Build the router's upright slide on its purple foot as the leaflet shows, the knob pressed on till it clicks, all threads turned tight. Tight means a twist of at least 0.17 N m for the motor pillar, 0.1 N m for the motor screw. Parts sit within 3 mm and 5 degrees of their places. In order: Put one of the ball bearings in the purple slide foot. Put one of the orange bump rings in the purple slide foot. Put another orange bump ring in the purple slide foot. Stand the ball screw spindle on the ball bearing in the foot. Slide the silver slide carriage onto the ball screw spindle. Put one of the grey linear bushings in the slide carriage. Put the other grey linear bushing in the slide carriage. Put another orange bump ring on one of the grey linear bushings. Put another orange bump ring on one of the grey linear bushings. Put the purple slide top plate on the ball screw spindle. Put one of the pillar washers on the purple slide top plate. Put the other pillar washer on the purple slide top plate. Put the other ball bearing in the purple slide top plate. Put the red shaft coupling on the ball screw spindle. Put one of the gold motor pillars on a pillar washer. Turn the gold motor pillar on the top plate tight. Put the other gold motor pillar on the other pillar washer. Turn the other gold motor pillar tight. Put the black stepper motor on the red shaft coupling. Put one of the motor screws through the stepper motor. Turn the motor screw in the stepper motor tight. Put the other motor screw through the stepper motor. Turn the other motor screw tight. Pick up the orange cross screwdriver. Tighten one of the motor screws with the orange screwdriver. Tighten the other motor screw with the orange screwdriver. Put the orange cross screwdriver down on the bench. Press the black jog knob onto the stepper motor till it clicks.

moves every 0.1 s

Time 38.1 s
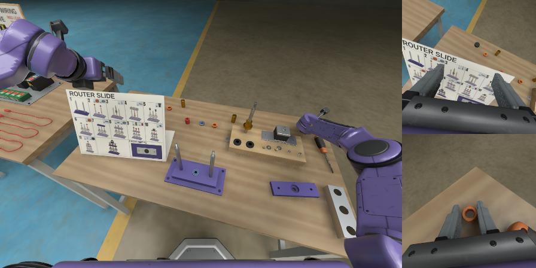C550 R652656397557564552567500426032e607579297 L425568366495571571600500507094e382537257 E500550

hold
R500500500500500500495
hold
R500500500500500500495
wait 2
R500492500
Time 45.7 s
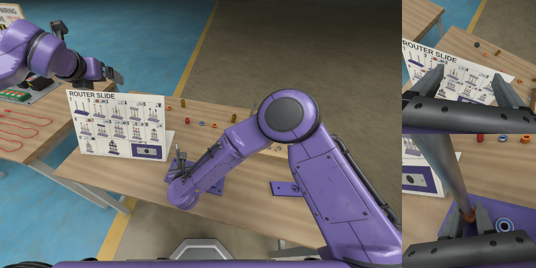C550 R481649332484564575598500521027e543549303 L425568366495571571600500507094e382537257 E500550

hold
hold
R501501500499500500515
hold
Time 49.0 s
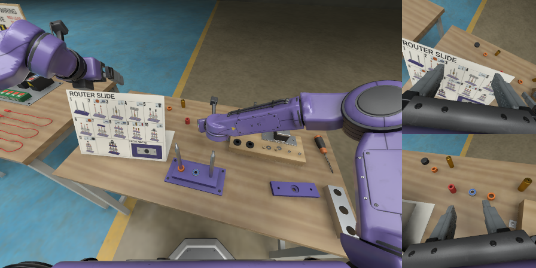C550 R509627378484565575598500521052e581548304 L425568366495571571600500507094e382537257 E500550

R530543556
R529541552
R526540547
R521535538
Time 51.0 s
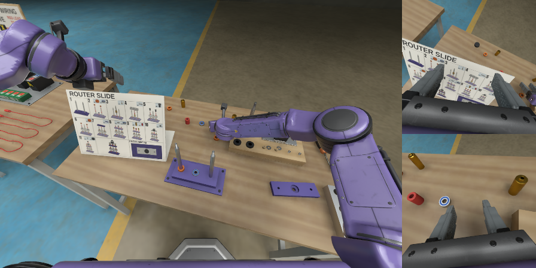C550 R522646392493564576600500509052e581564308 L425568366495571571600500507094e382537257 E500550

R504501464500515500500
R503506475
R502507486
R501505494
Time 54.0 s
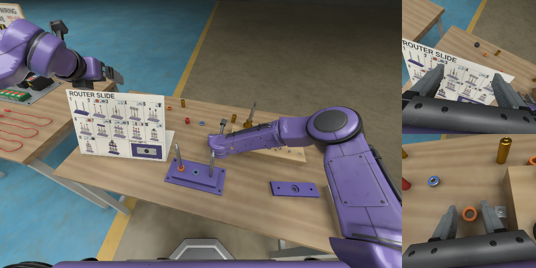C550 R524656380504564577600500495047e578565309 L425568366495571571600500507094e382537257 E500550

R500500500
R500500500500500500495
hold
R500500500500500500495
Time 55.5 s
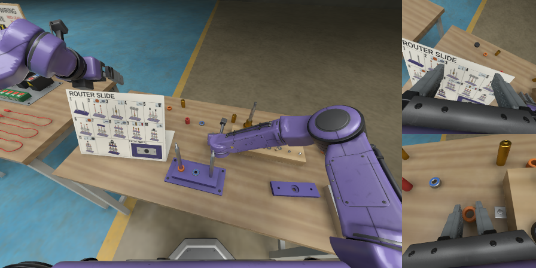C550 R523653380504564577600500495027e578565308 L425568366495571571600500507094e382537257 E500550

R501450499500503500500
R501437498500505500500
R500429494500506500500
R499426487499506500500e505451482
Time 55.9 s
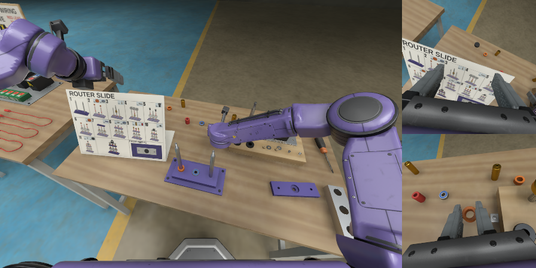C550 R524635379507564576600501490027e581554306 L425568366495571571600500507094e382537257 E500550

R497426479500506500500
R495430468499506500500
R493434460500507499500
R492439452499507499500
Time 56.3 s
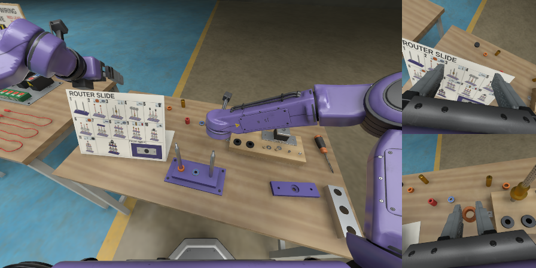C550 R522614370511564576599501485027e583540299 L425568366495571571600500507094e382537257 E500550

R490444447500507499500
R489451441500507499500
R488459435500507500500
R487470430499507500500
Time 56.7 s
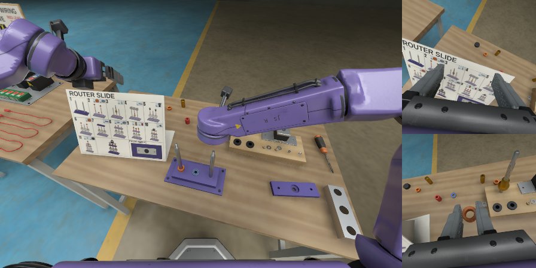C550 R519599353516564575598501478027e582528291 L425568366495571571600500507094e382537257 E500550

R487481427499507500500
R487493428499507499500
R488502433500506499500
R491508446500505499500
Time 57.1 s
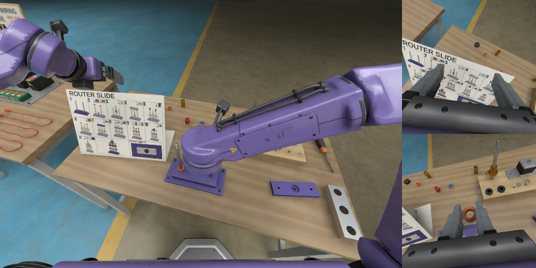C550 R515596334521564574596501472027e577521286 L425568366495571571600500507094e382537257 E500550

R493511462
R496509478
R499506489499501500500
R500503495
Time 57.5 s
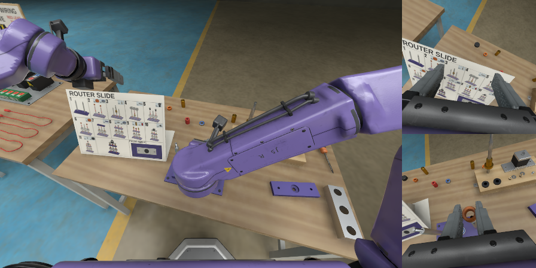C550 R514599325523564573595500470027e573520286 L425568366495571571600500507094e382537257 E500550

hold
hold
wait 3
R500507500
R500514500
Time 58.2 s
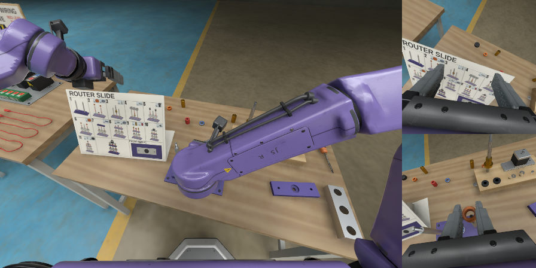C550 R514600324523565573595500469027e572520286 L425568366495571571600500507094e382537257 E500550

R501521500
R500523500
R501521500e488505507
R500517500e490504505
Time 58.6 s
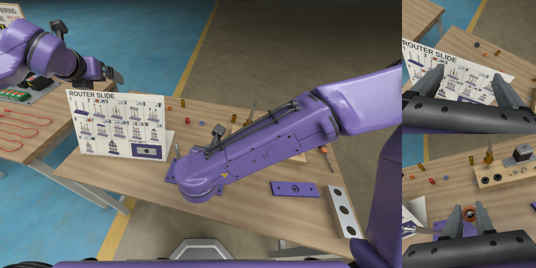C550 R514607324524564573595500469027e570523289 L425568366495571571600500507094e382537257 E500550

R500513500
R500514499
R500521500
R500530500
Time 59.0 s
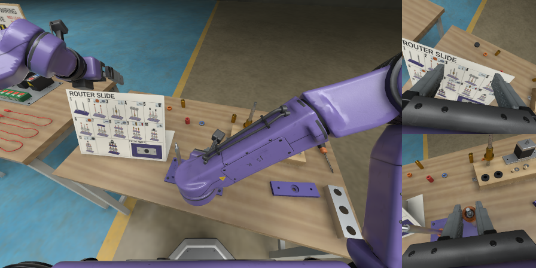C550 R514610324523565573595500469027e567524291 L425568366495571571600500507094e382537257 E500550

R500540500
R500546500
R500550500
R500551500
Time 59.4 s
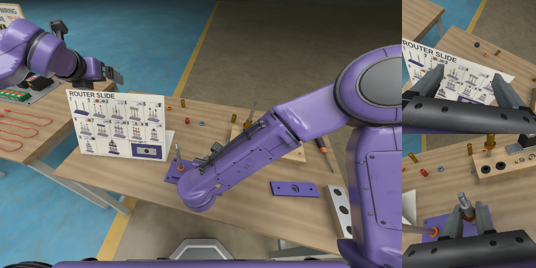C550 R514625324524564573595500469027e561530296 L425568366495571571600500507094e382537257 E500550

R500552500
R500552500
R500549500
R500545500500500500500e477530511
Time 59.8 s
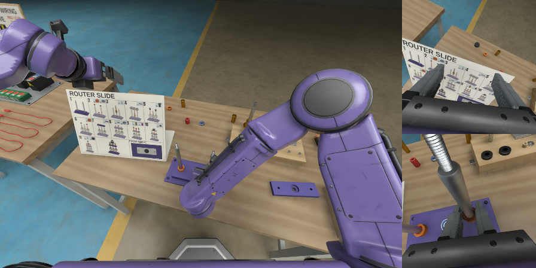C550 R514640324524564573595500469027e554540301 L425568366495571571600500507094e382537257 E500550

R500536500e482523508
R500526500
R500515500
hold
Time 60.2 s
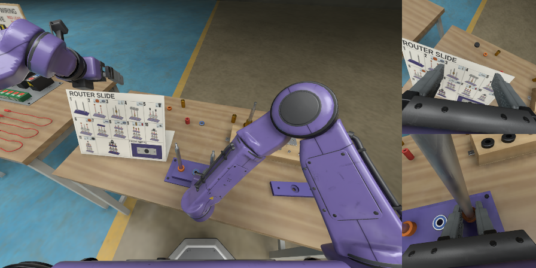C550 R514648324524564573595500469027e549546303 L425568366495571571600500507094e382537257 E500550

hold
R500501500
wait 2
R500501500500500500515
hold
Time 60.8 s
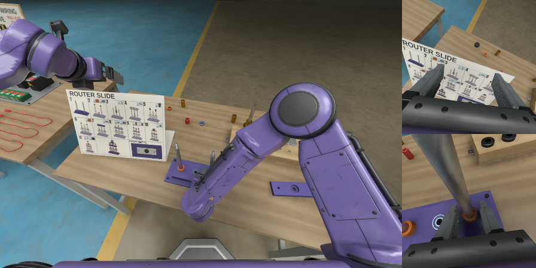C550 R514648324524564573595500469042e548547303 L425568366495571571600500507094e382537257 E500550

hold
hold
R499497497
R498492491
R496484487499500501500
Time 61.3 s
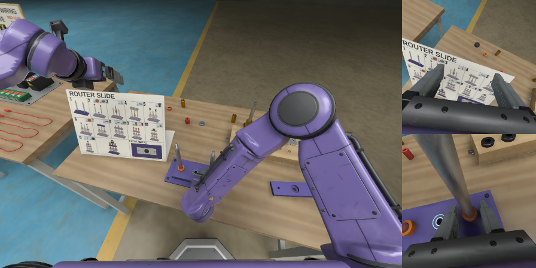C550 R513648324524564573595500469042e548546303 L425568366495571571600500507094e382537257 E500550

R495474484498500501503
R495461485495500502500
R497447490492500502500
R498437493490500503500
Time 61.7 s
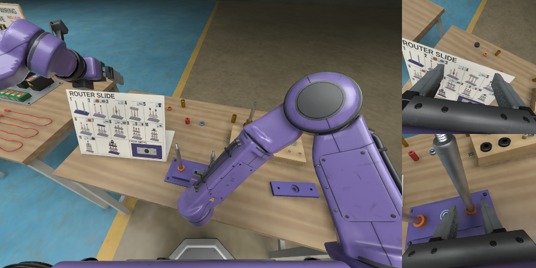C550 R512638319523567571595500469045e553540301 L425568366495571571600500507094e382537257 E500550

R499430496488500504500
R499427497487500504500e558467477
R499425498487500504500
R501425500486500504500
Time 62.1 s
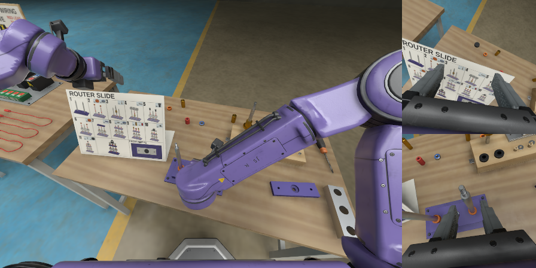C550 R512617318520576562595500469045e570530295 L425568366495571571600500507094e382537257 E500550

R505427505486500505500
R513435515484500505500
R523447528483500506500
R532463540483500505500
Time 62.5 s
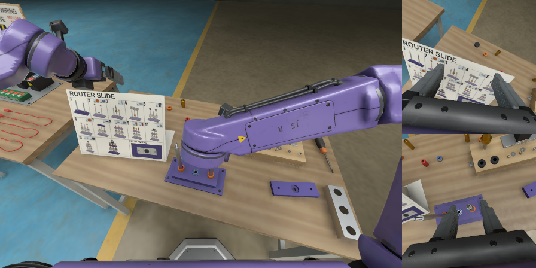C550 R514597321516586549595500469045e586526289 L425568366495571571600500507094e382537257 E500550

R539480549484500505500
R543493555485500505500
R545500558486500505500
R546503558487500505500
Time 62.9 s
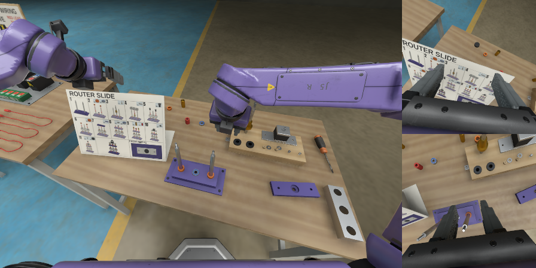C550 R526592336511593534595500469045e598532287 L425568366495571571600500507094e382537257 E500550

R547504558487500504500
R547504558487500504500
R546504558487500504500
R546504558487500504500
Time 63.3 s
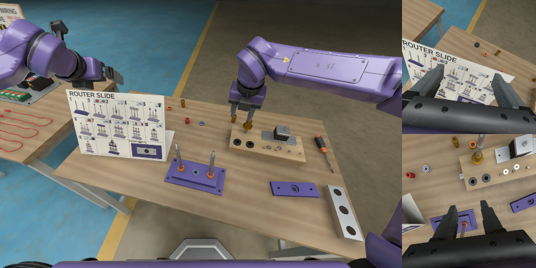C550 R540593354506598520595500469045e601537289 L425568366495571571600500507094e382537257 E500550

R546504558488500504500
R544505556488500504500
R541507552489500504500
R534508544491500503500
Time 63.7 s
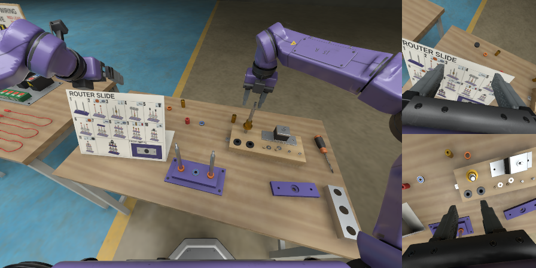C550 R553595371502600506595500469045e595541295 L425568366495571571600500507094e382537257 E500550

R525510533493500502500
R515510521
R508507511
hold
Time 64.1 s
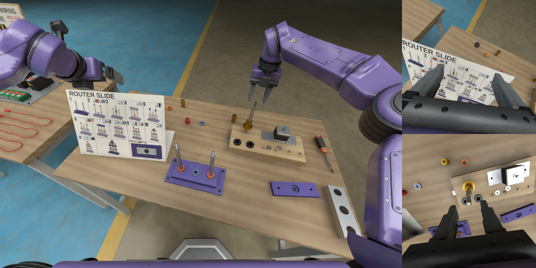C550 R560597378500600500595500469045e589546300 L425568366495571571600500507094e382537257 E500550

hold
hold
hold
R499505501
R499511501
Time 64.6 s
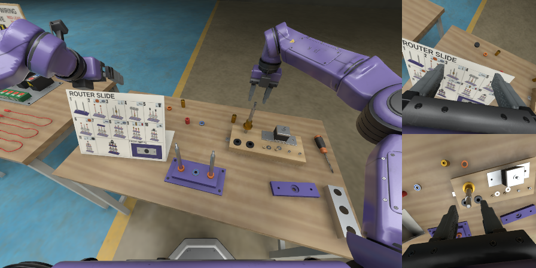C550 R560599379500600500595500469045e589546300 L425568366495571571600500507094e382537257 E500550

R499520501
R500526501
R500530501
R500531501
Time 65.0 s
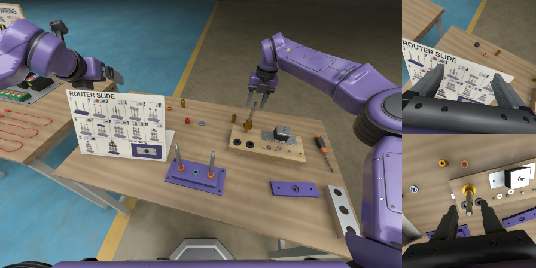C550 R560606380500600500595500469045e590549301 L425568366495571571600500507094e382537257 E500550

R500532500
R500531500
R501528500
R500522500
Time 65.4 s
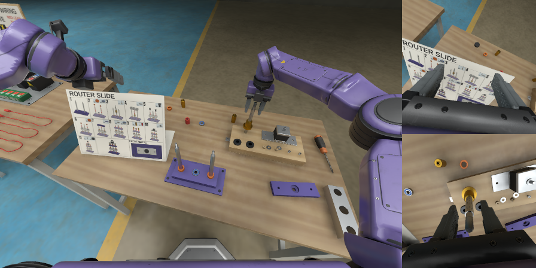C550 R560615380500600500595500469045e591553302 L425568366495571571600500507094e382537257 E500550

R500515499
hold
hold
R500501500500500500460
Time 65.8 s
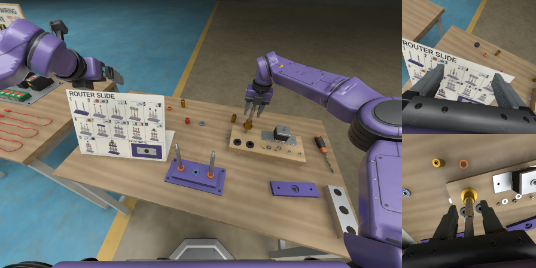C550 R560618380500600500595500469042e592554302 L425568366495571571600500507094e382537257 E500550

R500500500500500500460
R500500500500500500473
R500500500
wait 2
R500494500
R500487500
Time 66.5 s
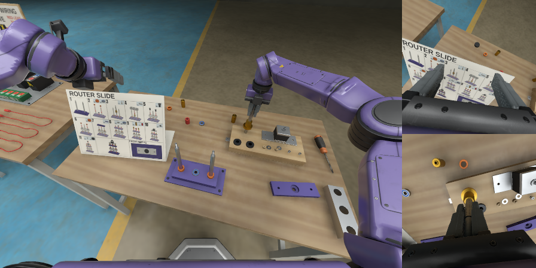C550 R560618380500600500595500469015e592554302 L425568366495571571600500507094e382537257 E500550

R497480497
R492475493
R482473484
R471474475
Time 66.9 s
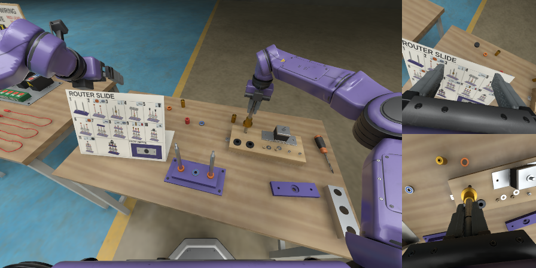C550 R557612377500600500595500469016e591551301 L425568366495571571600500507094e382537257 E500550

R461474466
R454475460
R450474456
R448475454
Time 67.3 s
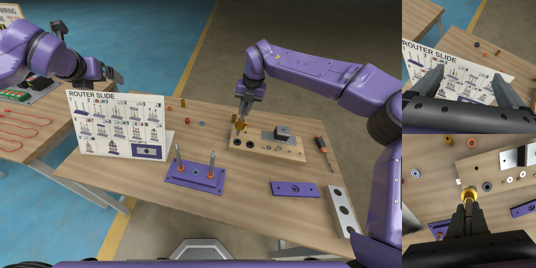C550 R544604366500600501595500469016e593546298 L425568366495571571600500507094e382537257 E500550

R446479453
R446484453
R445492452
R445500452
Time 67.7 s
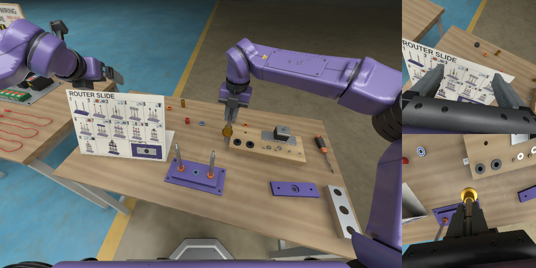C550 R528600353500600501595500469016e591541297 L425568366495571571600500507094e382537257 E500550

R445508452
R446514453
R447519453
R448522454
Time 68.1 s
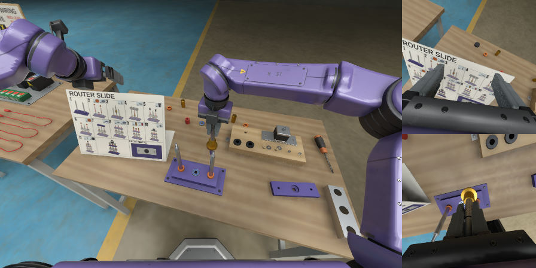C550 R512605339500600501595500469016e586541299 L425568366495571571600500507094e382537257 E500550

R452523458
R458522463
R468520472
R478517480
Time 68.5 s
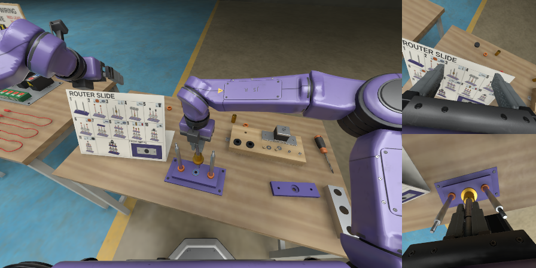C550 R500611329500600501595500469016e579543302 L425568366495571571600500507094e382537257 E500550

R488511488
R494506494
hold
hold
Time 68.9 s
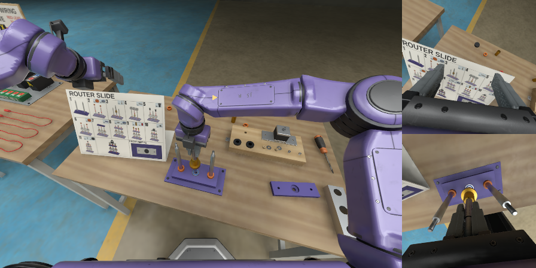C550 R497614326500600500595500469016e576544303 L425568366495571571600500507094e382537257 E500550

hold
R500500499
R501503498
R501505498
R501506498
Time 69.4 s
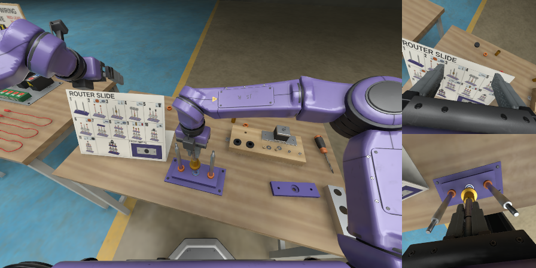C550 R497615326500600500595500469016e577545303 L425568366495571571600500507094e382537257 E500550

R500508499
R500510499
R500511499
R500509499
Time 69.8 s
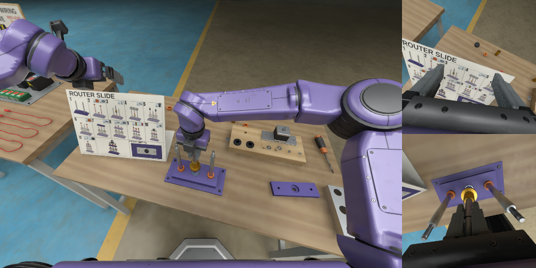C550 R497619326500600500595500469016e576546304 L425568366495571571600500507094e382537257 E500550

R500506500
hold
hold
hold
hold
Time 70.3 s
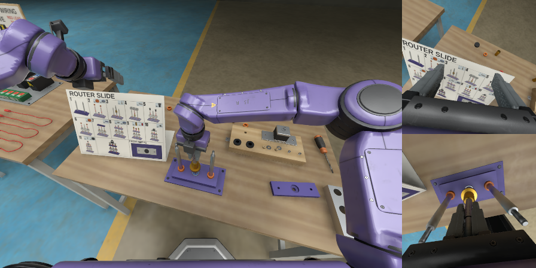C550 R497620326500600500595500469016e576547304 L425568366495571571600500507094e382537257 E500550

R500501500500500500514
hold
hold
hold
R501496499
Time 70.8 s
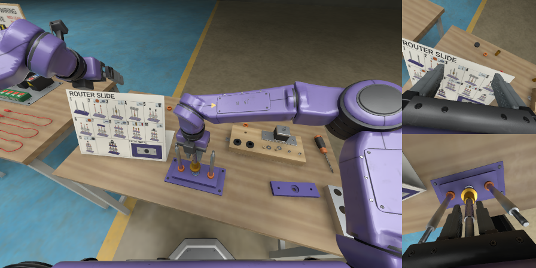C550 R497620326500600500595500469030e576547304 L425568366495571571600500507094e382537257 E500550

R500489499
R500475500
R500459500
R501444500
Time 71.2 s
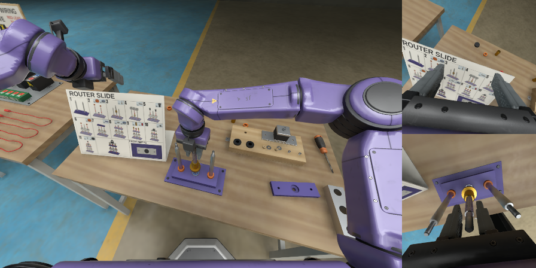C550 R497615326500600500595500469030e577545303 L425568366495571571600500507094e382537257 E500550

R502434500
R505433499
R511440498
R520456496
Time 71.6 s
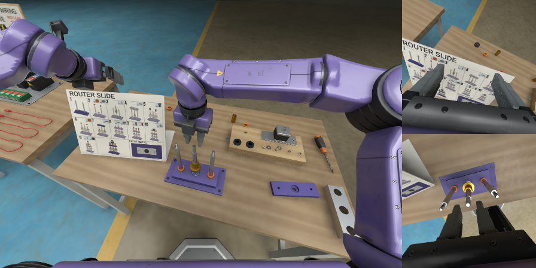C550 R498596326500600501595500469030e578536299 L425568366495571571600500507094e382537257 E500550

R530477495
R541495494
R550508493
R550513493
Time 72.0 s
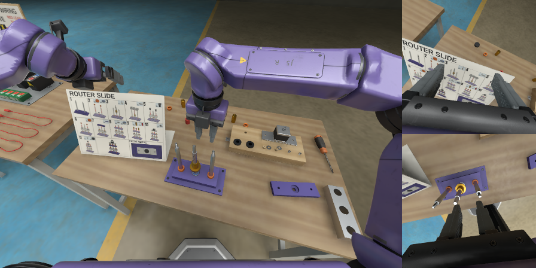C550 R507590325500600501595500469030e587534294 L425568366495571571600500507094e382537257 E500550

R543513494
R529510495
R516506497
hold
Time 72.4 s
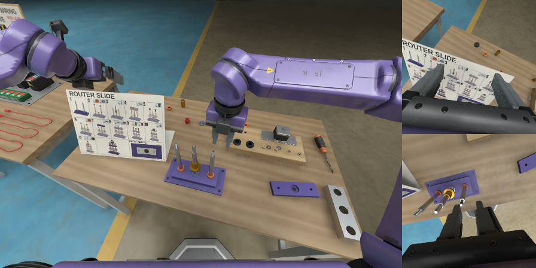C550 R519594323500600500595500469030e597537291 L425568366495571571600500507094e382537257 E500550

hold
R501500500
hold
hold
B500500496
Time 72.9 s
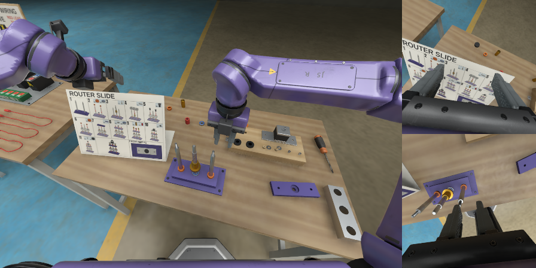C550 R520594323500600500595500469030e598537291 L425568366495571571600500507094e382537257 E500550

B498500486
B496500470
R502500499 L502499500 B495500454
L503499500 B494500440
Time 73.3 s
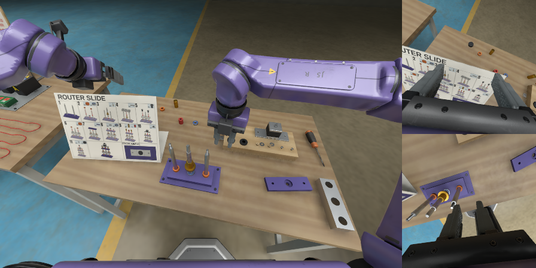C550 R520594323500600500595500469030e598537291 L425568366495571571600500507094e382537257 E500550

B492501430
L502500501 B491501424
B491501422
R501499499 L501499499 B491501423
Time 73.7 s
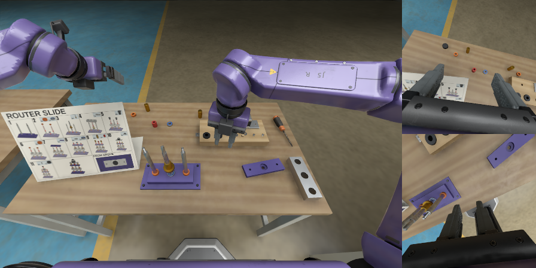C550 R520594322500600500595500469030e598537290 L425568366495571571600500507094e382536257 E500550

B491501427
B492500436
R500500500 B494500448
R498500500 B496500461
